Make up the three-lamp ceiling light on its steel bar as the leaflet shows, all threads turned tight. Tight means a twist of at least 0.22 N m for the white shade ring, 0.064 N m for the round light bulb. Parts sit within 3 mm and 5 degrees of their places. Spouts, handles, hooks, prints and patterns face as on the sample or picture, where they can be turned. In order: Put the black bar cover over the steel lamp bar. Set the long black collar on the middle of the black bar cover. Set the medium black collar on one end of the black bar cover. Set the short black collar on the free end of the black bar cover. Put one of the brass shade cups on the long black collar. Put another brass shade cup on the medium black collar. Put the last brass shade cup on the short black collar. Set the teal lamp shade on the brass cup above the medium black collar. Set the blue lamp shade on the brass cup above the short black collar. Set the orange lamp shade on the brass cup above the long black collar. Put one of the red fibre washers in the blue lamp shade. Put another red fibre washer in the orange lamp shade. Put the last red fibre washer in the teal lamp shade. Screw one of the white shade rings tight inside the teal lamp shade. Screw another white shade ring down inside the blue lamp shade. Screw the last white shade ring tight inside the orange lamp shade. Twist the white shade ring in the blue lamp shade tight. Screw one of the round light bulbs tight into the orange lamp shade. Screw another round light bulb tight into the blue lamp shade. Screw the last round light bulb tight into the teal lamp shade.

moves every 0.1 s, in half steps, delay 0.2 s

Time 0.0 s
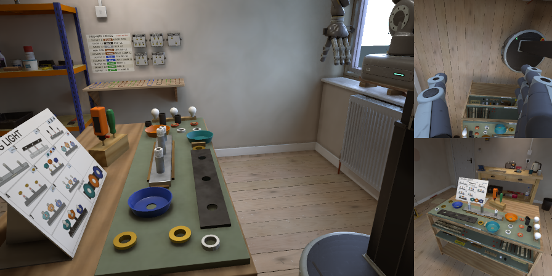C521 R666535617500600500512500401152t500408676i530590678m500590678r470590678e652421531

hold
B500500497
B501500490
B502500479
R502500500 B504500468
B505500458
R502500500 B505500450
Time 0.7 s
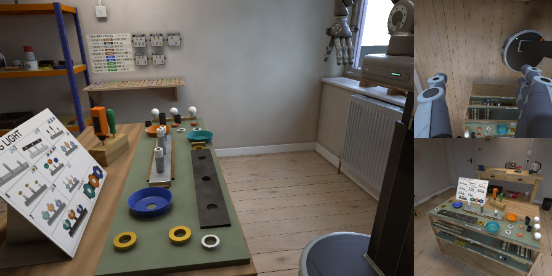C521 R672535618500600500508500400152t500408676i530590678m500590678r470590678e653421531

B506500442
B507500436
B508500431
R500498500 B508499427
B508499424
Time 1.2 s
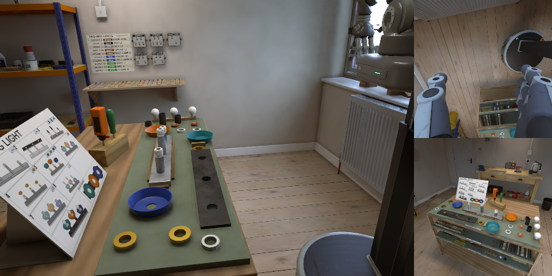C521 R705535613500600500483500401152t500408676i530590678m500590678r470590678e666421534

R502500498 B508499423
B509499423
B509499424
B508499427
B507499432
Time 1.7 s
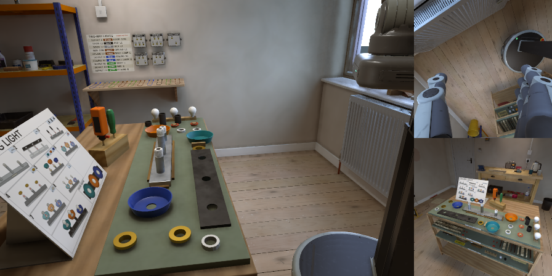C521 R738535599500600500458500409152t500408676i530590678m500590678r470590678e678421533

B507499438
B506500444
R498500502 B505500452
B504500461
B503500470
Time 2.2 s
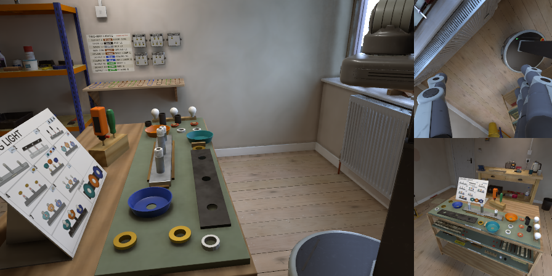C521 R764535579500600500437500422152t500408676i530590678m500590678r470590678e691421529

R498500500 B502500480
B501500491
R498498502 B504500502
B512500512
R496500503 B524500524
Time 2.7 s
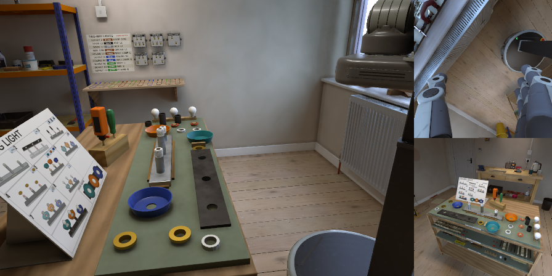C521 R772535571500600500431500428152t500408676i530590678m500590678r470590678e695421527

R493500505 B535501536
B544502546
B552502552
R498500500 B558503555
B562503561
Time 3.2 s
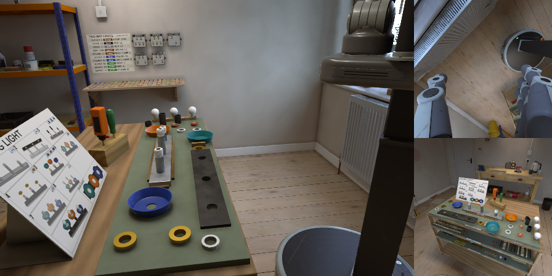C521 R745535596500600500440500420152t500408676i530590678m500590678r470590678e678421541

B564504563
B564504563
R500498498 B562504560
B558503555
B552503549
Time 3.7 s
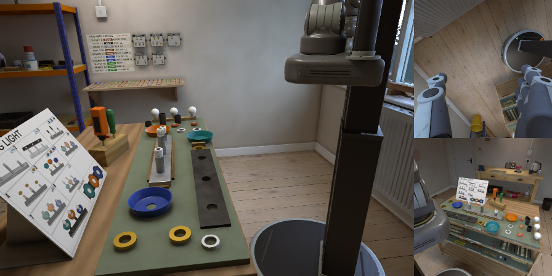C521 R685535634500600500461500408152t500408676i530590678m500590678r470590678e634421564

B544502543
B535502534
R506500497 B525501523
B513501512
R508500497
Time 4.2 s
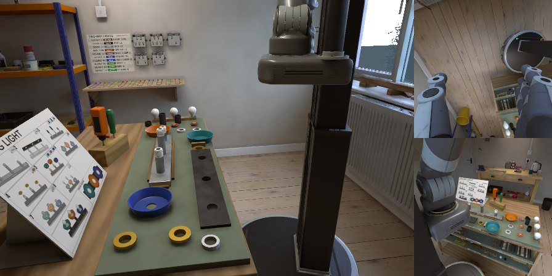C521 R637535652500600500477500403152t500408676i530590678m500590678r470590678e596421574

hold
hold
hold
R472504490500488500500t500503500i500497500m500497500r500497500 B500500500
R446508476500476500500t500511500i500489500m500489500r500489500
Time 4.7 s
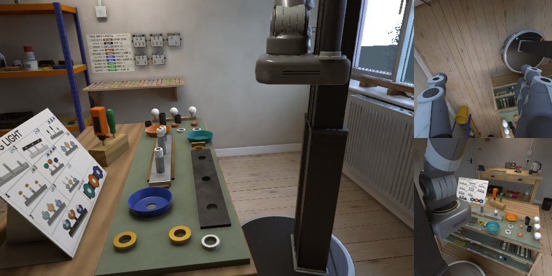C521 R635535652500600500478500402152t500408676i530590678m500590678r470590678e592421575

R415508462500466500500t500511500i500489500m500489500r500489500
R392512455500456498500t500510499i500490499m500490499r500490499
R382514453500452498500t500508499i500497499m500497499r500497499
R382514453500450500500i500496500m500496500r500496500e471468456
R381514451500450500500t500497500i500499500m500499500r500499500e476474459
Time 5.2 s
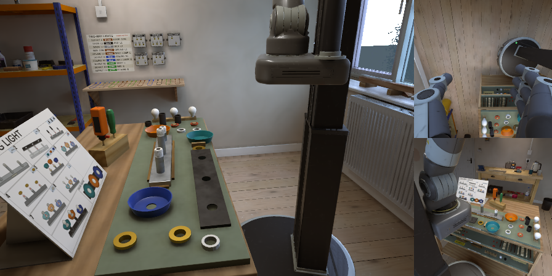C521 R614538644501600500509500400133t500420676i530576678m500576678r470576678e585414568

R383516451498450500500t500505502i500493501m500493501r500493501
R381516449498450500500t500502500i500497500m500497500r500497500
R383516449500450500500t500508501i500496501m500496501r500496501
R387516444500446500500t500500499i500501500m500501500r500501500
R388516442498446498500t500503500i500498500m500498500r500498500
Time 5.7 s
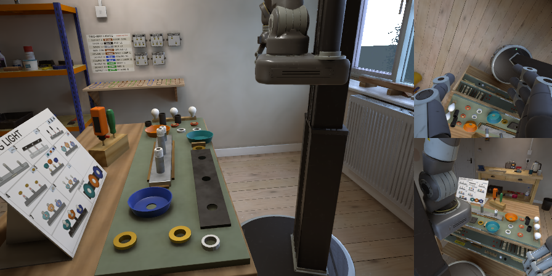C521 R581542630501600501555500416123t500425677i530571678m500571678r470571678e577407557

R390516440498446498500t500509501i500495500m500495500r500495500
R391518435498442500500t500499499i500501499m500501499r500501499e481492479
R394516429500442500500e483494482
R396516427500442500500
R398518424498440500500i500502500m500502500r500502500
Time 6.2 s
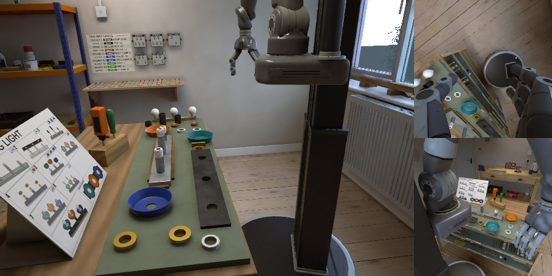C521 R550547613502600502590499457117t500430677i530570678m500570678r470570678e569404550

R399520422498438498500
R403520419498436498500
R406520415498436498500
R408520413498436500500
R410520410498434500500e466510503
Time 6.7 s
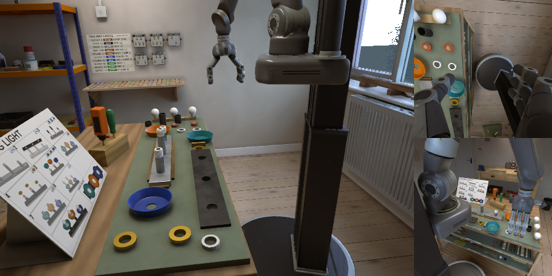C521 R522552591504600502599496516124t500426676i530573678m500573678r470573678e560403546

R413520408498432498500
R419520405498432498500
R424522398496432499500
R431522393496430499500
R439522390498426498500e451518497
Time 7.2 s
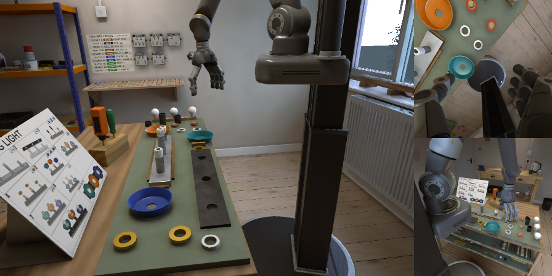C521 R498558565504600503568495573124t500426676i530573678m500573678r470573678e549406545

R449522386498424498500
R458524383495426497500
R466524380495426497500
R477522376495424497500
R487522374495424497500e448524475
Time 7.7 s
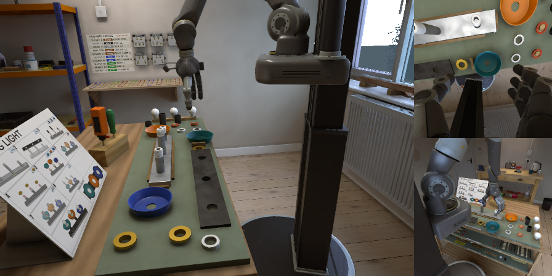C521 R484564533505600504503496600124t500426676i530573678m500573678r470573678e533411543

R498522375496426499500e448526473
R508522376495428497500
R518522376495430497500
R524522375495432497500
R528520377495432497500e454530450
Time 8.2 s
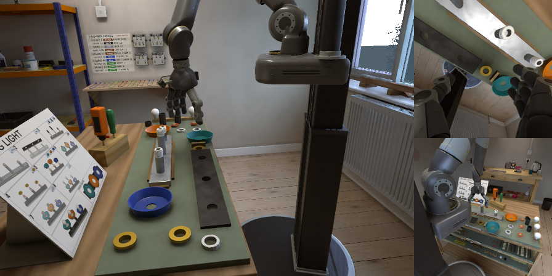C521 R483571498506600505435500576124t500426676i530573678m500573678r470573678e518418534

R530520378495432497500
R533522380495434495500
R533528380495436495500
R529550397495444497500
R524572418496454499500e449570431
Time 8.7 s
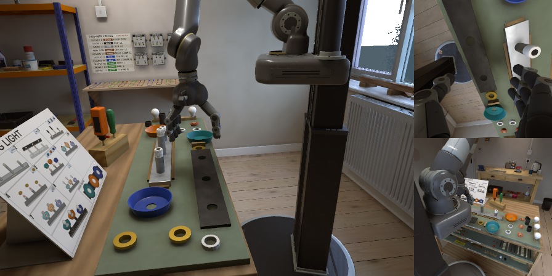C521 R491577463507600505402506520124t500426676i530573678m500573678r470573678e505427517

R513576452496472499500
R505564479498488500500
R499536496
R500510502
hold
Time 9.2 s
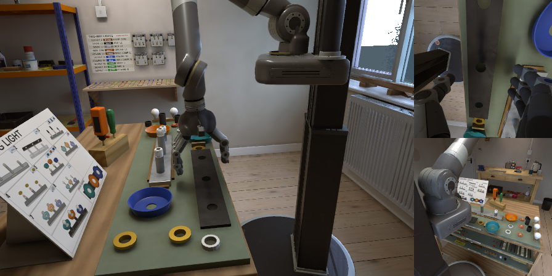C521 R495594447507600506401508489124t500426676i530573678m500573678r470573678e493443500

hold
hold
hold
R506512501499500504500t500510500i500491500m500491500r500491500
R513528504498500510500t500513500i500488500m500488500r500488500
R513540504499500510500i500488500m500488500r500488500
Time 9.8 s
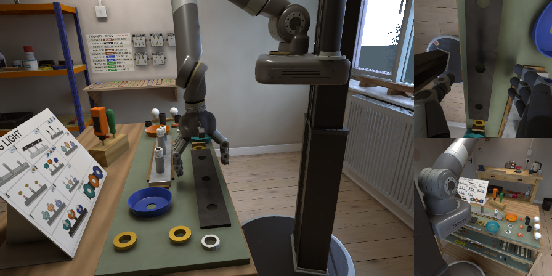C521 R495595448506600505401507490124t500426676i530573678m500573678r470573678e493444500

R510544502499500508500i500488500m500488500r500488500
R507540503t500504500i500488500m500488500r500488500
R502528502t500505500i500488500m500488500r500488500
R500516502t500507500i500488500m500488500r500488500
R500508500t500509500i500490500m500490500r500490500
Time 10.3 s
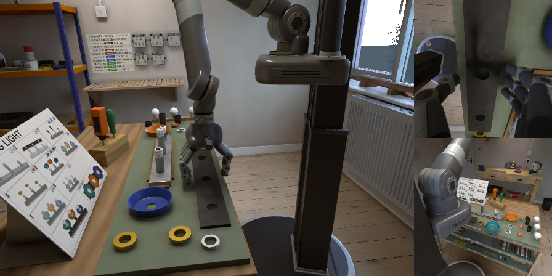C521 R498605448499600504401500490094t500438676i530555678m500555678r470555678e493447490

Rt500510500i500495500m500495500r500495500
Rt500510500i500502500m500502500r500502500
Rt500503500i500498500m500498500r500498500
Rt500511499i500492499m500492499r500492499
Rt500518497i500486498m500486498r500486498
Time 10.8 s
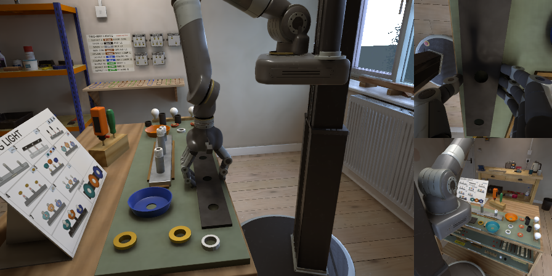C521 R498607449499600504401500490075t500446676i530545678m500545678r470545678e492449488

Rt500522497i500486498m500486498r500486498
Rt500524497i500486498m500485498r500485498
Rm500486498r500486498
R500498500
R500480500
R500458502
R497432505
R490414514e526438555
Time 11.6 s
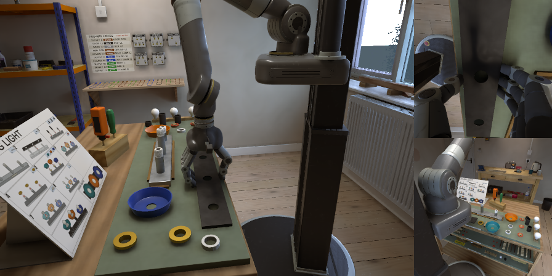C521 R498606449499600504400500490072t500447676i530543678m500543678r470543678e493448489

R471408535e530436580
R450412558498500500500e533442596
R433432579498500498500
R422454590
R419466593498500498500
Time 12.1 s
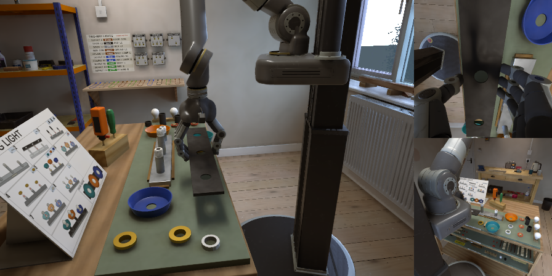C521 R492584456498600504401499490072t500447676i530543678m500543678r470543678e501431506

R419468593
R419468595e517502584
R419470593498500500500e516508579
R422484590498500498500
R429500581
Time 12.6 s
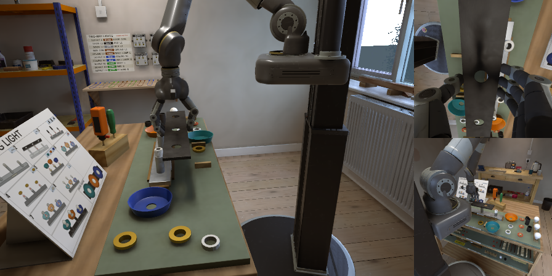C521 R467573484500600502401500490072t500447676i530543678m500543678r470543678e507428536

R453524553500500500500
R479540523
R495528505
hold
hold
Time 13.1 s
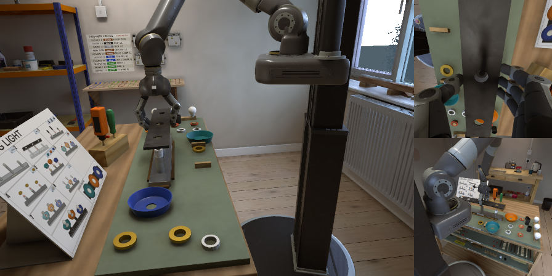C521 R454576499501600500401501490072t500447676i530543678m500543678r470543678e504435543

R502498500
hold
R500500498
R502502500
R502506500
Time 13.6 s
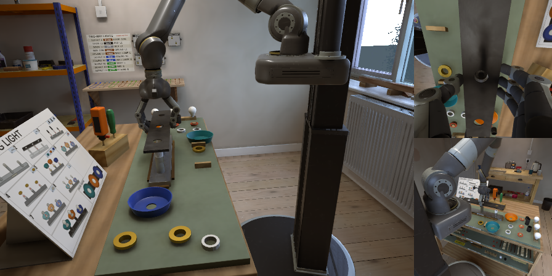C521 R454578499500600501401500490072t500447676i530543678m500543678r470543678e504435542

R500508500498500500500
R500508500
R500506500
R500504500
R500500500
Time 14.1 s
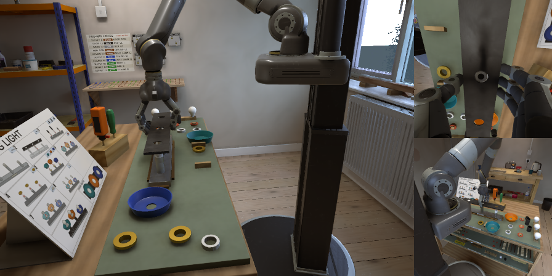C521 R454580499500600500401500490072t500447676i530543678m500543678r470543678e503436543

hold
hold
hold
R500508500
R500520500
R500524500
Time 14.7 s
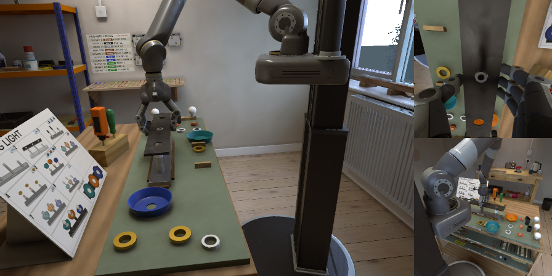C521 R454580499500600500401500490072t500447676i530543678m500543678r470543678e502437543

R502524500e488518502
R502522500e488518502
R500522500e488516498
R500526500e487518496
R500528500e487520494
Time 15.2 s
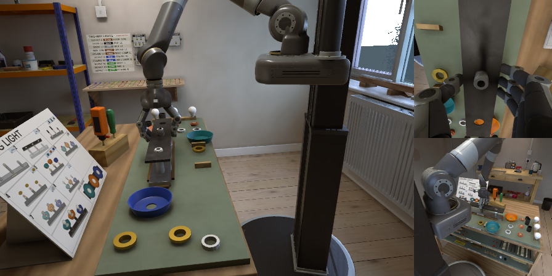C521 R454587499500600500401500490072t500447676i530543678m500543678r470543678e499441542

R500536500e483526492
R500546500e479532493
R502548500e478534491
R500544500e480532491
R502532502e485526492
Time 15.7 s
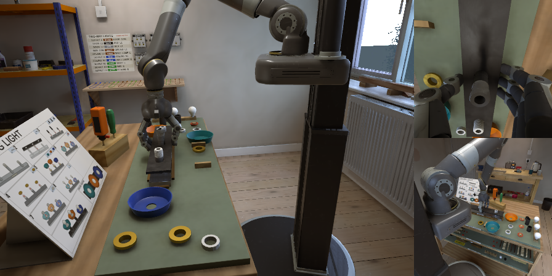C521 R454597499500600500401500490072t500447676i530543678m500543678r470543678e494448541

R500520500e491516495
R500508500e496508499
hold
hold
hold
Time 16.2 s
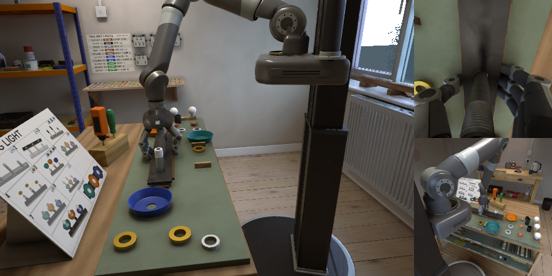C521 R454606499500600500401500490072t500447676i530543678m500543678r470543678e491454539

R500500500t500520498i500492500m500490499r500491500
Rt500506503i500511503m500503503r500511503
Rt500483506i500543501m500523505r500543501
Rt500466502i500570485m500542501r500571485
Rt500462497i500565477m500536498r500565477
Rm500522496
Ri500517488m500511497r500516488
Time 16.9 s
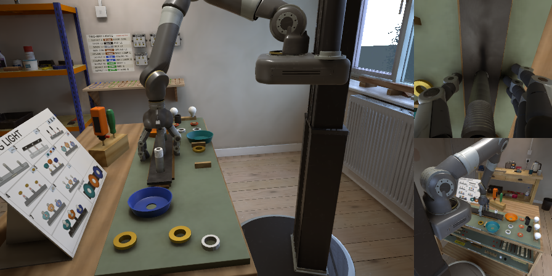C521 R454606499500600500401500490109t500433681i530584679m500566683r470584680e491454539

Rt500495498i500506495m500506498r500507494
Rt500497499
R501484504t500507499m500493499
R501456508t500511500m500489500
R495446537t500510499i500502498m500489499
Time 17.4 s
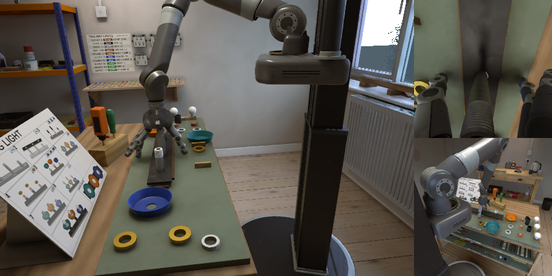C521 R454606499500600500401500490152t500408676i530623658m500590678r470624657e491454539

R490460582t500509499m500489499
R485476617t500508499m500489499e540490577
R481482630500498500500t500507500m500488500e543500583
R483484628t500506500m500487501e544504576
R483484628t500507500m500487501
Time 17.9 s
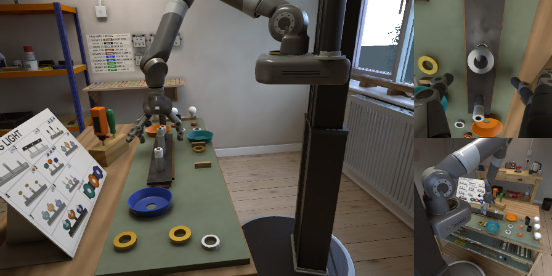C521 R452595515500600500401500490126t500423676i530622660m500572678r470625657e499447551

R483484630t500508500m500488500
R483484630500498500500t500508500m500496500
R483484628t500509500m500496500
R483484628t500509500m500497500e534522552
R483484630502498500500t500510500e531526548
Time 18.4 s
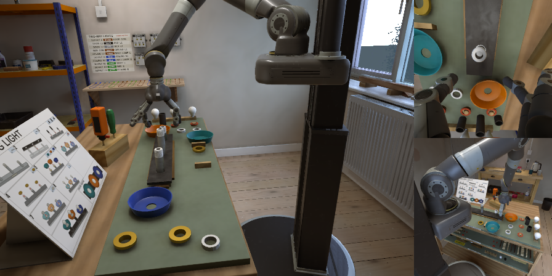C521 R447591551500600500401500488099t500433676i530622660m500555678r470625657e511448570

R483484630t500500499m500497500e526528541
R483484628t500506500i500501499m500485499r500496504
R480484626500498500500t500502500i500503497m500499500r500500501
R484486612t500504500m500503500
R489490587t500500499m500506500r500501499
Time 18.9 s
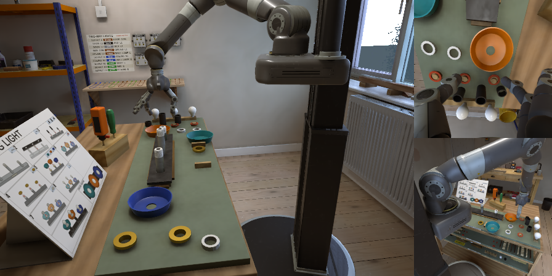C521 R442586587500600500401500487084t500441676i530621660m500548678r470624657e519455582

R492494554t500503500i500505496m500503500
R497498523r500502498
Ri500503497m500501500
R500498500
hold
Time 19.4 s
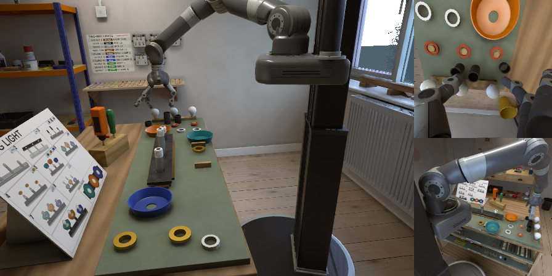C521 R439584607500600499401500486082t500445676i530624658m500551678r470623659e520462586

hold
R502484502500516500500
R505472503500536500500e510480499
R509482507500562500500e508484499
R514502510500584500500e501490496
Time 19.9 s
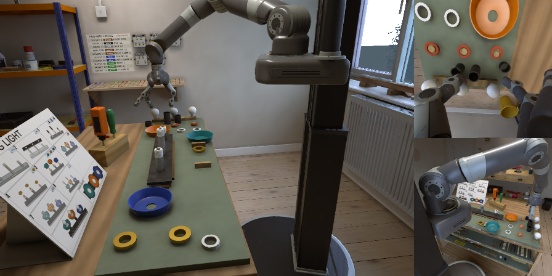C521 R440582608500600500400500491082t500446676i530625657m500551678r470623659e520461585

R514510512500596500500e497490492
R514510512500600500500e495492493
R514510512500600500500e495494493
R514510510500594500500e495494493
R511508508500576500500
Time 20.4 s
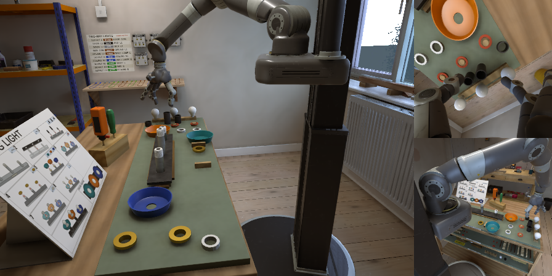C521 R443582611500600500424500565082t500446676i530625657m500551678r470623659e521457584

R509506507500556500500
R505502503500530500500
hold
hold
hold
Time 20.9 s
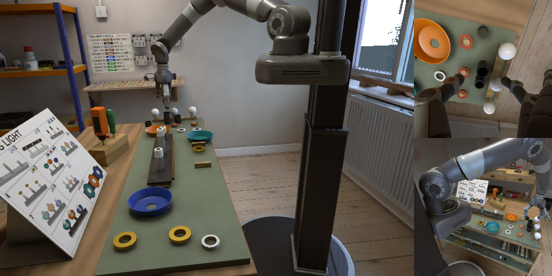C521 R446584613500600500477500597082t500446676i530625657m500551678r470623659e519456582

R500518500t500508500m500492500r500502498
R500538500t500512500m500488500
R500552500t500512500m500488500
R498554502t500512500m500488500
R500542500t500512500m500488500
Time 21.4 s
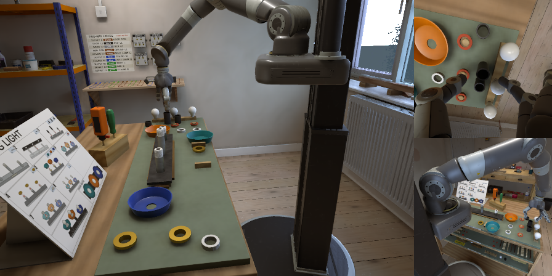C521 R446589613500600499477501597066t500454676i530625657m500543678r470622659e518459583

R500526500t500512500m500488500
R500512500t500513500m500488500
Rt500503499i500499501m500496499r500502498
Rt500507498i500496504m500490497r500500499
Rt500510496i500493506m500484494r500496503
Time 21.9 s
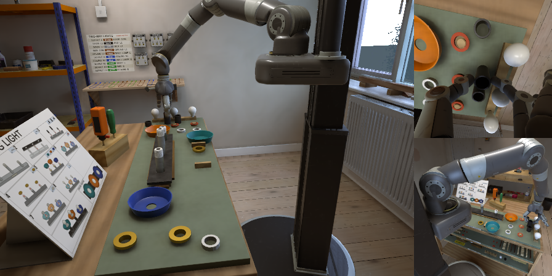C521 R445598613500600500477501597033t500470676i530625657m500526678r470622659e516466584

Rt500513496i500493506m500481494r500494505
Ri500492506m500483494r500494505
Ri500492506r500495503
Ri500492506r500496503
Ri500492505r500496503
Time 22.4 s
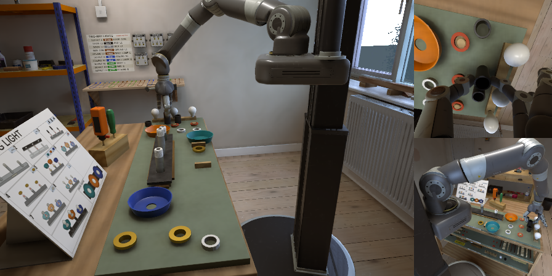C521 R446598613500600500477500597029t500471675i530616664m500524677r470613667e516466584

Ri500492505r500495503
R500496500i500493504r500498501
R500480500i500493504
R501460496500498500500r500497501
R504442471500488500500e517450491
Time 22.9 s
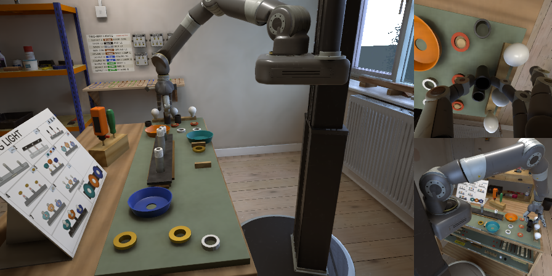C521 R446597613500600500477500597029t500471675i530604672m500524677r470607671e516465584

R505432441500478500500i500497501r500494503e520434483
R507444410500466500500r500494503e514432474
R510462389500456500500i500497501r500494503e507438469
R511472381500454498500i500496501r500495502e503446465
R509472381500454498500i500497501r500496502e501452464
